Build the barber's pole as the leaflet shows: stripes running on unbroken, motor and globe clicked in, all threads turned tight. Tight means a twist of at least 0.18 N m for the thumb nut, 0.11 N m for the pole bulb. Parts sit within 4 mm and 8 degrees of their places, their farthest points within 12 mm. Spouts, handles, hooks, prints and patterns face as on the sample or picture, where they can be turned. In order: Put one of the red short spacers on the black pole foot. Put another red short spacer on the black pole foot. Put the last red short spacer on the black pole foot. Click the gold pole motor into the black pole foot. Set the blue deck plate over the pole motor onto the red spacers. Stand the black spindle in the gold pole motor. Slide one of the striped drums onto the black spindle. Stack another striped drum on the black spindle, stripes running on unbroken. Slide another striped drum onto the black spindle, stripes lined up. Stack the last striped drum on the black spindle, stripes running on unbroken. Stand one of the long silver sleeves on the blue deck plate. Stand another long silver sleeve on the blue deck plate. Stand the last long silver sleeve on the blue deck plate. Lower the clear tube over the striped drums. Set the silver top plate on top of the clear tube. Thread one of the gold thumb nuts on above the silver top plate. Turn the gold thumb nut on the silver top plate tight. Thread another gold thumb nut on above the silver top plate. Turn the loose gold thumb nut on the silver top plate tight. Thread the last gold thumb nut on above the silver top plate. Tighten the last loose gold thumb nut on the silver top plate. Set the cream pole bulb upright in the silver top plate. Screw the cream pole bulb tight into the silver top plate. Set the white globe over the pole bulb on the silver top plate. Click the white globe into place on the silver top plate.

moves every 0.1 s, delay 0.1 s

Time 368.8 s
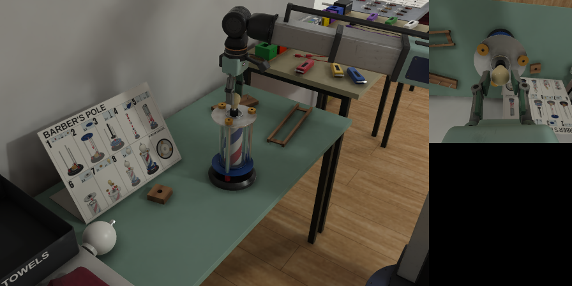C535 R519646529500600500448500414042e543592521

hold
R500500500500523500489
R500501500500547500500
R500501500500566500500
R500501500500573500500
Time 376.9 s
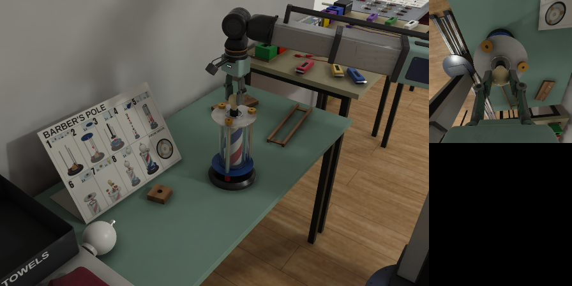C535 R519647529500600500439500580034e543593521

R499500500500575500500
R499500500500575500500
R499500500501575500500
R499500500501575500500
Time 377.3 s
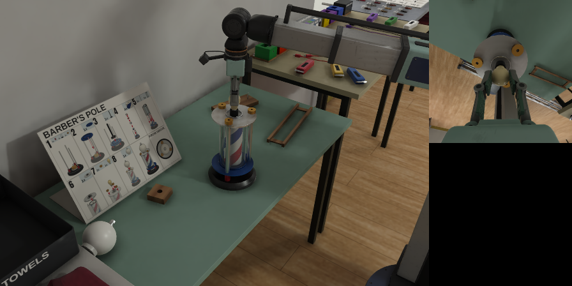C535 R519647529500600500518500598034e543593521

R499500500501575500500
R499500500501575500500
R500500501501575500500
R500500501501575500500
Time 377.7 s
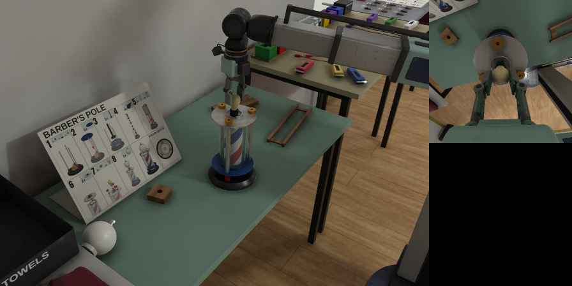C535 R519647529500600500585500552034e543593521

R500500501500575500500
R500500501500575500500
R500500500500575500500
R500500500500575500500
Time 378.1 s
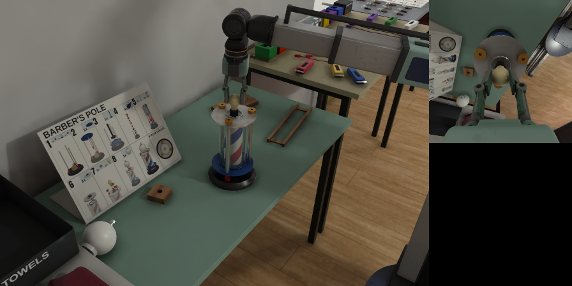C535 R519647529500600500596500472034e543593521

R500500500500575500500
R500500500500575500500
R500500501500575500500
R500500500500571500500
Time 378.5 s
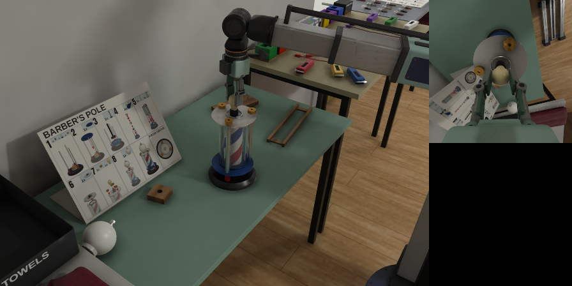C535 R519648529500600500543500410034e543593521

R500500500500552500500
hold
R500500500500511500500
hold
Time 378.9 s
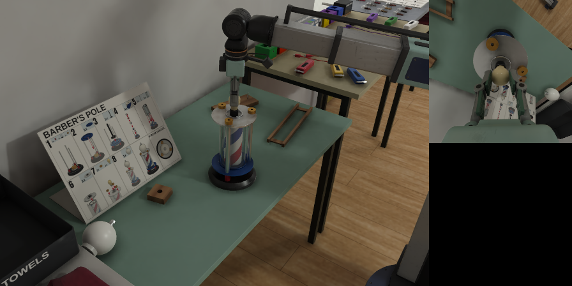C535 R519648529500600500490500401034e543593521

hold
hold
R500500500500477500510
R500500500500454500508
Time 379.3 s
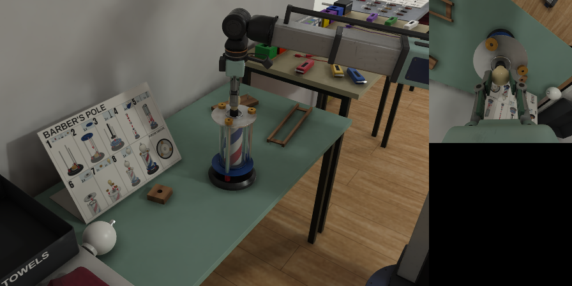C535 R519648529500600500489500401034e543593521

R500500500500434500500
R500500500500428500500
R500500500500426500500
R500500500500425500500
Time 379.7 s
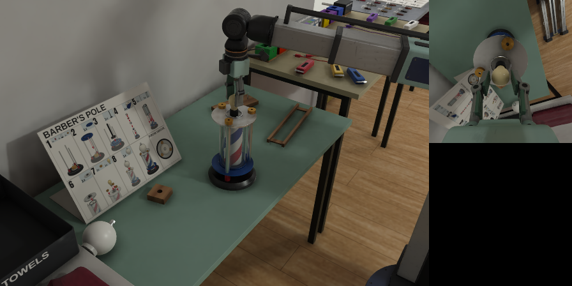C535 R519648529500600500554500416042e543593521

R500500500500425500500
R500500500500425500500
R500500500500425500500
R500500500500425500500
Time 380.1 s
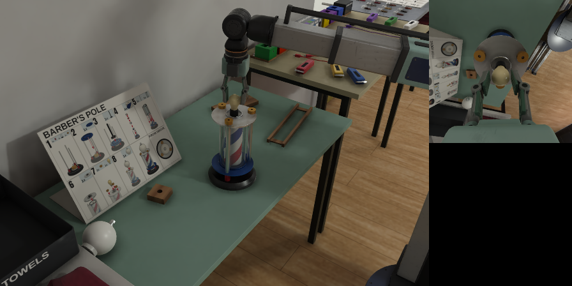C535 R519648529500600500599500484042e543593521

R500500500500425500500
R500500500500425500500
R500500500500425500500
R500500500500425500500
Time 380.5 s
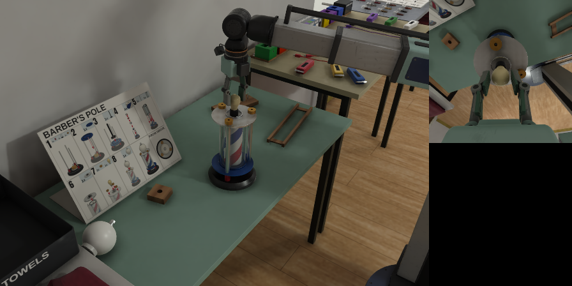C535 R519648529500600500578500563042e543593521

R500500500500425500500
R500500500501425500500
R500500500501425500500
R500500500500425500500
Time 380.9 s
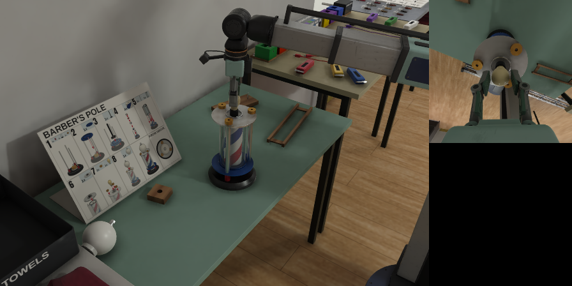C535 R519648529500600500506500600042e543593521

R500500500500425500500
R500500500500425500500
R500500500500425500500
R500500500500425500500
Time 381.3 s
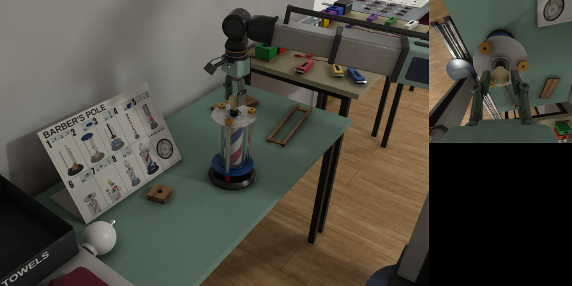C535 R519648529500600500430500571042e543594521

R500500500500425500500
R500500500500425500500
R500500500500425500500
R500500500500425500500
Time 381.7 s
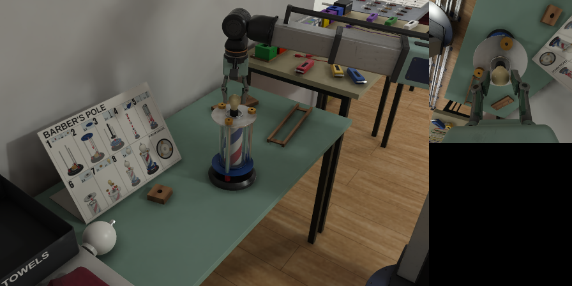C535 R519648529500600500400500495042e543594521

R500500500500425500500
R500500500500429500500
R500500500500448500500
hold
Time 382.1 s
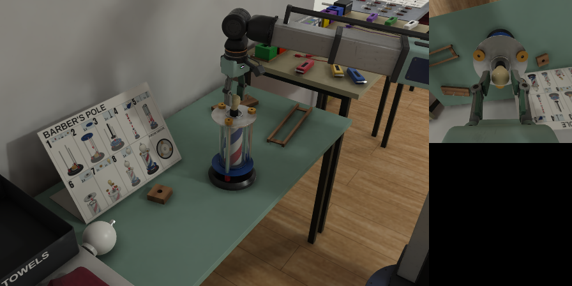C535 R519648529500600500435500424042e543594521

R500500500500489500500
hold
hold
hold
R500500500500523500488
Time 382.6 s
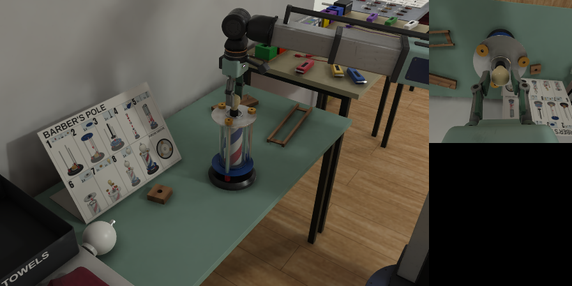C535 R519648529500600500448500414042e543594521

R500500500500547500500
R500500500500566500500
R500500500500573500500
R500500500500574500500
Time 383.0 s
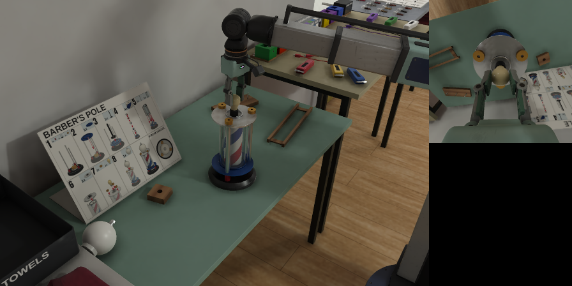C535 R519648529500600500420500440034e543594521

R500500500501575500500
R500500500501575500500
R500500500500575500500
R500500500500575500500
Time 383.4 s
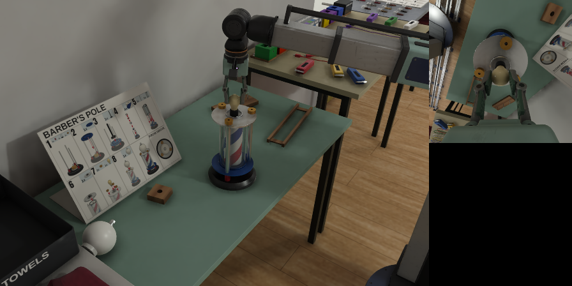C535 R519648529500600500402500519034e543594521

R500500500500575500500
R500500500500575500500
R499500500500575500500
R499500500500575500500
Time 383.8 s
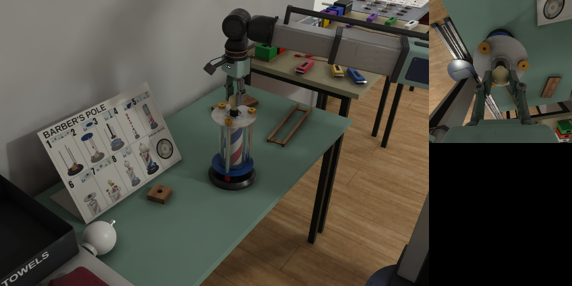C535 R519648529500600500448500585034e543594521

R499500500500575500500
R499500500500575500500
R499500500500575500500
R499500500500575500500
